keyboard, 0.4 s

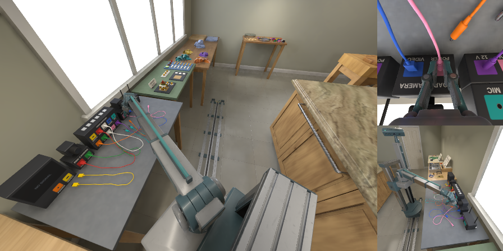R -566 752 851, -47 87 12, -24 0 -97, 12. Base. Camera 806, 0 73 69, 100 0 0

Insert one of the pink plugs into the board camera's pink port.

> d1 w1 z19
